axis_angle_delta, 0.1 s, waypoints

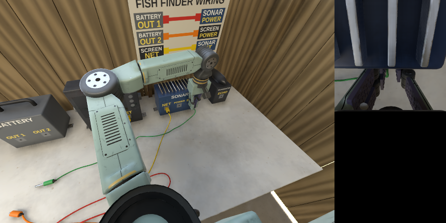R 655 -296 864, 7 0 -100, 0 -100 0, 14. Base. Head -17 47. Camera 233 -24 1321, 66 -20 -73, -30 -95 0

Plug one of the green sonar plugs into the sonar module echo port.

position: 0.0 0.0 0.2; rotation: 0.24 -0.97 0.08 0.2; gripper: 3.1
base: 0.0 0.0 0.0
head: 0.9 -0.1
